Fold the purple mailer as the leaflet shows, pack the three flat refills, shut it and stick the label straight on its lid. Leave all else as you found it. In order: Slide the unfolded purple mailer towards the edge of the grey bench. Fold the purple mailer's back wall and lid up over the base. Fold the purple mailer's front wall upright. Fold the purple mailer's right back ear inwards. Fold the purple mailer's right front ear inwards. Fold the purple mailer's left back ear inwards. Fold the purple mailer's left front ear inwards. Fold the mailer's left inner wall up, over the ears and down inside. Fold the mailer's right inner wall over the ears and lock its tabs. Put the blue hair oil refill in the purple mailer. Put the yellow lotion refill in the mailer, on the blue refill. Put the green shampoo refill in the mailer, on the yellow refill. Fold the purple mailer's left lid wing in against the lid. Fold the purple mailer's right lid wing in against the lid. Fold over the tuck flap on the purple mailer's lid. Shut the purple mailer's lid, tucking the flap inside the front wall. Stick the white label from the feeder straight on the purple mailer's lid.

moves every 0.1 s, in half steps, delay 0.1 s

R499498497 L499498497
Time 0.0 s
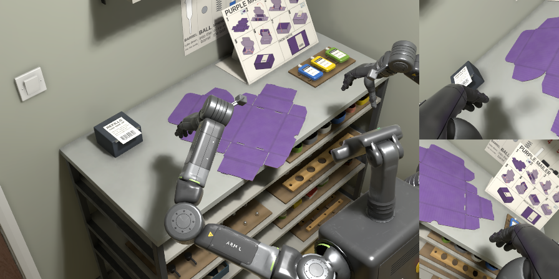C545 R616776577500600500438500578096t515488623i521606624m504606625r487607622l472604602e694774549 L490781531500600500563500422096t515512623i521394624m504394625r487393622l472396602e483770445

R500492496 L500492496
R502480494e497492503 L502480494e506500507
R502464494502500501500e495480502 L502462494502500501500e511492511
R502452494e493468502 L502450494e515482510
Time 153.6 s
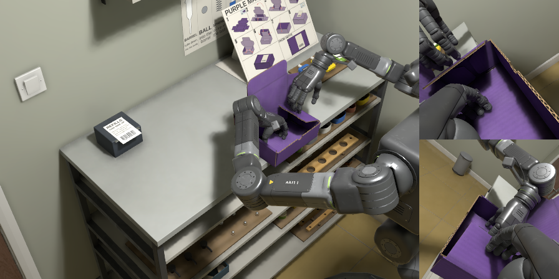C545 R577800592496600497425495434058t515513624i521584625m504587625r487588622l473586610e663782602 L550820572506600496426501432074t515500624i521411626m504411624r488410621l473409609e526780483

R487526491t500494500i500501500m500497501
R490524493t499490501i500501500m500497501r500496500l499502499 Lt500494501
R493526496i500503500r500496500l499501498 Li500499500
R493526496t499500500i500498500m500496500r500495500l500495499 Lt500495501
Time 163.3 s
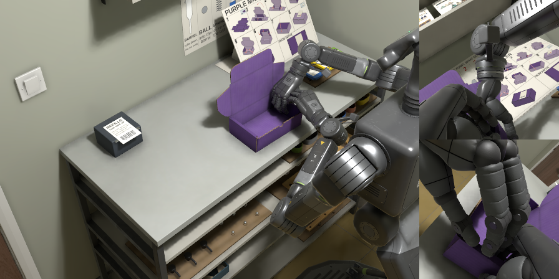C545 R565816609502600503423503436004t514537623i521555624m504556623r488556621l473557608e653787614 L573803599467564569528577443004t516460622i521441625m504441626r488441621l472438609e556822490

L493540499t499507503
L492542500t498513505
L492536503t498519506
L489532506t497525507i500502500
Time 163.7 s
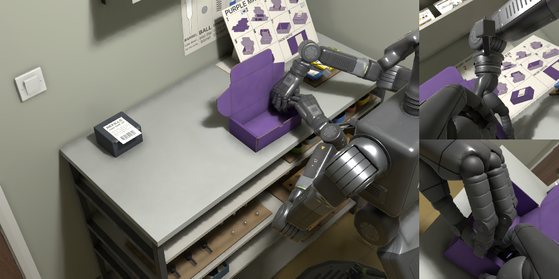C545 R565816609501600503423503436004t513537623i521555624m504556623r488556621l473557608e653787614 L574806598467563570528578443000t517448619i521439626m504441626r488441621l472438609e556823487

Lt497530508e491498497
Lt497534509
Lt497538509
Lt497541508
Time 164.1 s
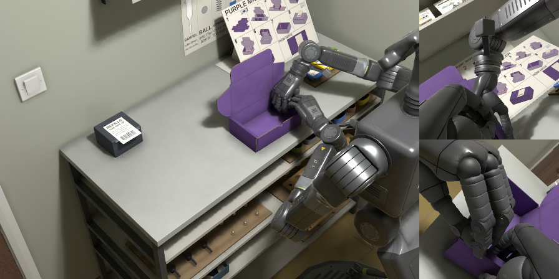C545 R565816609502600503423503436004t513537623i521555624m504556623r488556621l473557608e653787614 L574806598467563571527578444000t516448619i521439626m504441626r488441621l472438609e555822488

Lt497545507
R497514497 L489520506t497548507
R497506497 L490498505t497548507
R498502496t504522491i499492497m500496499l500501500 L492478506
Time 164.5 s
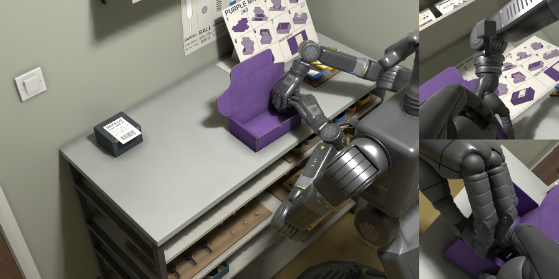C545 R565816609502600503423503436004t514537623i521555624m504556624r488557621l473557608e653787614 L573803599467563570528578443004t517460624i521441626m504441626r488441621l472438609e555822489

Rt503518493i499494497m500497499r500499500 L494464503t496542503
R500502497499500501500t502509497i500497499m500498499 L490462488491500497500t496536500i500498500m500498500r500497500l500498500
Rt499500500i501499500m500499500r500499500l500499500 L475470468484500493500t497525499e475486507
R501502496499500501500t500499500i501500500m500500499r500501500l500501500 L460480455477500489500t497516498i500495500m500496500r500496500l500496500e466484498
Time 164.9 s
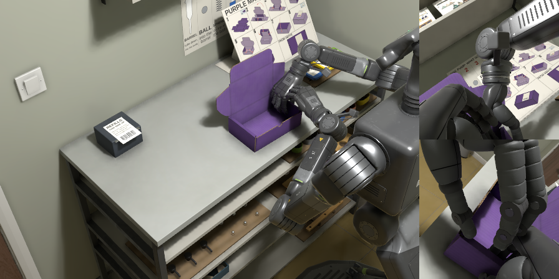C545 R565816608501600502423502436006t514535624i521557624m504557624r488557621l473558608e653788615 L570796596469569565530572437040t514494626i521439626m504439626r488438621l472437609e553820492

R501502496497500500500t500499500i500501500m500501500r500502500 L453484451474500487500t499496499m500496500r500497500e463484496
R501502496497500503500i500500499m500501500 L454486449474500487500t501506499i500498499m500496499r500495500l500495500e466484496
Rt500500499i500501500m500502500r500502500l500501500 L454488446471500487500t501506499i500497500m500496500
R501492496499500501500t500494500i500506500m500506500r500507500l500508500 L454488446471500487500t501501499i500494500m500494500r500495500l500495500
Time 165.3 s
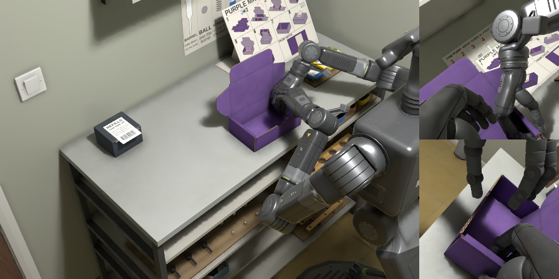C545 R565817608500600500423500436009t513534624i521557624m504558624r488559621l473559608e654788614 L561795587475582552536558427048t514498625i521436625m504435625r488433621l472432609e546817491

R501478496t501491500i500511501m500508501r500508500l500509501 L456488448473500488500t500491499l500496500
R501468496t501493501i500509501l500508501 L447490454477502484500t500489500i500496500r500497500l500496500
R501466496t501495501i500507501m500507501r500506500l500507500 L435492461485508475500t500487500
R501466496t501496500i500504500m500506500r499505500l500506500 L425494469492512468500i500498500m500498500r500498500l500498500
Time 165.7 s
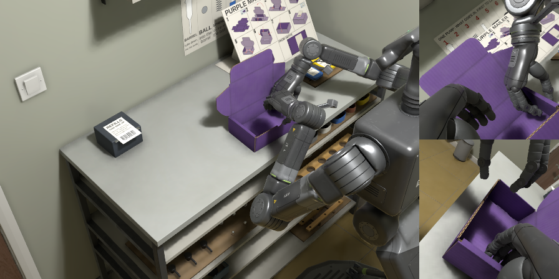C545 R565811608500600500423500436029t514525624i521569625m504568625r488569621l473571609e654787615 L549793577490592539540539417040t515485625i521430625m504430625r488429622l472427609e539814488

R501466496t501496500i500504500m500506500r499505500l500505500 L423494472496512463500t500492500
R503466494r500504500l500503500 L423494472496512463500i500498500m500498500r500498500l500498500
R504466496t500496500i500504500m500504500r500504500l500504500 L425494472496512463500
R504466496t500495500i500505500m500505500r500505500l499505500 L425494474496512463500t500500499i500498500m500498500r500498500l500498500
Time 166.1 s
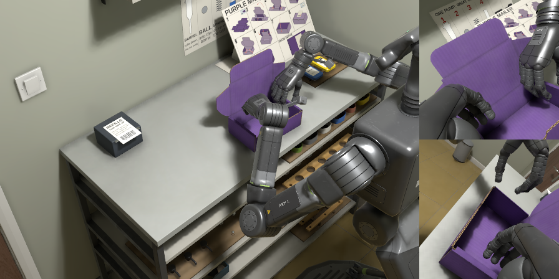C545 R565805607500600500423500436036t515521624i521573625m504573625r488573621l473575609e653784616 L536792572514592536541528413037t515480625i521428625m504428625r488427622l472425609e532811478

R504466496t500495500r500504500 L425494474496512463500t500501500
R504472493500506500500t500495500i500504500m500504500r500504500l500504500 L424494473494512465500t500502500i500498500m500498500r500498500l500498500
R505482491500514500500t500496500i500504500m500504500r500504500l500504500 L424496473494512465500
R510492490500522500500t500495500i500505500m500504500r500505500l500504500 L427496473496512466500t500502500i500498500m500498500r500498500l500498500
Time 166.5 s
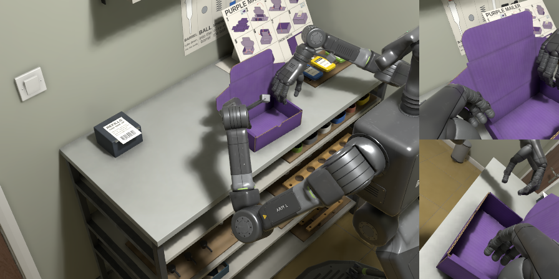C545 R566800606500600500420500440048t515515624i521578625m504579625r487579621l473581609e653782617 L521792566540587530539514409041t515481624i521426625m504426625r488425622l472423609e526806474

R511494491500526500500t500495500i500505500m500505500r500505500l500504500 L427496476497512465500
R512494490500526500500t500496500r500504500l500504500 L427496476497512465500t500502500i500498500m500498500r500498500l500498500
R510494490500526500500t500495500i500504500m500505500r500505500l500505500 L426496474495512465500r500498500
R511496491500524500500i500504500 L443498479495510473500
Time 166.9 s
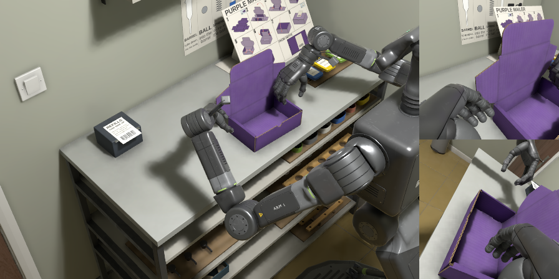C545 R568799604500600500411500455059t515510624i521584625m504584625r487585621l472588609e658783617 L507791561562574524532503405045t515483624i521424625m504424625r488423622l472421609e521800475

R511494494500524500500t500495500i500505500m500505500r500505500l501501500 L470498488
R514494497500526500500r500503500l500502499 L496498496500500497500
R518496501500526500500t500495500i500505500m500505500r500504500l500504498
R524496506500528500500r500503500 L506498500500500500500
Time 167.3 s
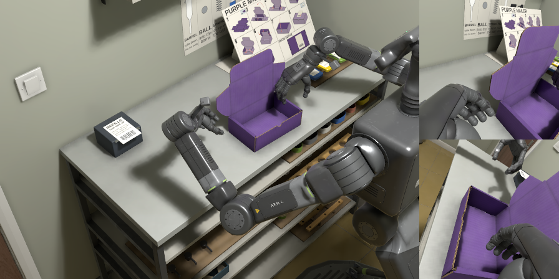C545 R571799604500600500403500474071t515504624i521590625m504590625r487590621l473591608e662784617 L503790560568570522531500405045t515483624i521423625m504423625r488422622l472421609e519798475

R527496515500532500500t500495500i500505500m500505500r500505500l500505498
R533496526500536500500
R541498533500538500500t500495500i499505500m500505500r500505500l500504499
R547500541500540500500
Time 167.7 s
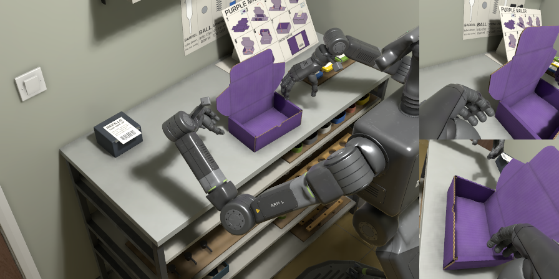C545 R577798609500600500400500496081t515499624i521595625m504595625r487595621l473596606e670783617 L503790560568570521530500405045t515483624i521423625m504423625r488422622l472421609e519798476

R550500546500540500500t500495500i500504500m500504500r500505500l500503499 L501498499
R550500549500540500500i500503500m500504500l500503499
R550498549500540500500t500496500i500503500m500504500r500504500l500503498
R547500552500542500500t501496500i500503500m500504500r500504500l499503498
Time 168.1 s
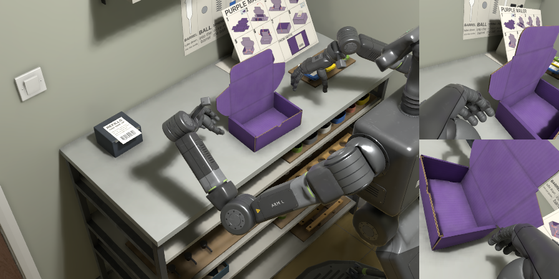C545 R588799620500600499404500528093t514493624i521601625m504601625r487601622l473600604e682782617 L503790560568570521530500405045t515483624i521423625m504423625r488422622l472421609e519798476

R545502558501542499500t501496499i500504499m500504500r500504500l499504498
R536506567501538499500t500497499i500504499m500504500r500504500
R525510578500534500500t500497499i500504499m500505500r500504500l500503498
R512514590500532500500t500497499i500503499r500504499
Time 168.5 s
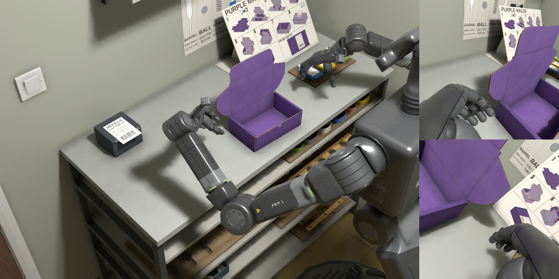C545 R594800632500600500413500550096t515489623i521605624m504605625r487606622l472604603e688780616 L503790560568571521530500405045t515483624i521423625m504423625r488422622l472421609e519798476

R499518595501528499500t500495498i500504498m500505498r500504498l500504497
R494518598501524499500t500496498r500504498
R492518599503524500500t500494497i500505497m500505497r500505498l500505497
R492520599501524501500t500495497i500505497m500504497r500504498l500504497
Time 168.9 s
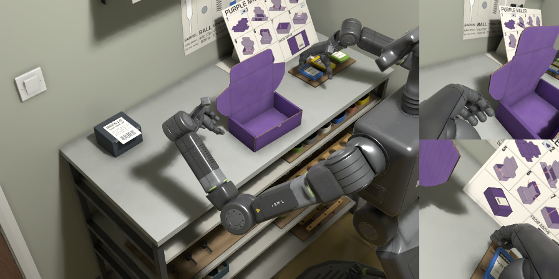C545 R593804653500600499424501565096t515484621i521610622m504611623r487611619l472609599e683781617 L503791560568571521530500405045t515483624i521423625m504423625r488422622l472421609e519798476

R492520599501524501500t501495497i500505497m500505497r500504497l500504497
R494514577503518500500t502497498
R497506538t502498499
hold
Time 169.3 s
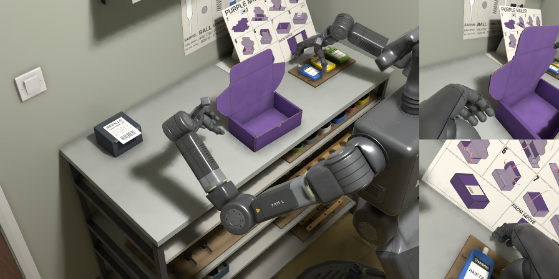C545 R592808668500600499433501574096t517479618i521614619m504615620r487615617l472611598e677781618 L503791560568571521530500405045t515483624i521423625m504423625r488422622l472421609e519798476

R500496497501500501500t498500500
hold
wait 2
R503496497 L503498497
L503496494
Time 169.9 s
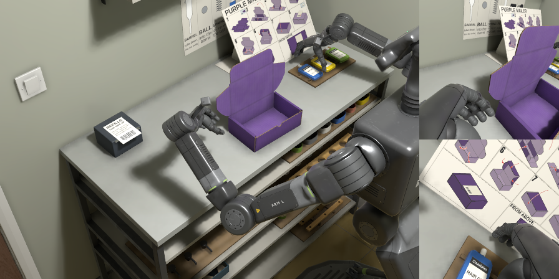C545 R592808668500600500433500574096t515479618i521615619m504616620r487615616l472611598e677781618 L503791560568571521530500405045t515483624i521423625m504423625r488422622l472421609e519798476

R504496498
hold
hold
hold
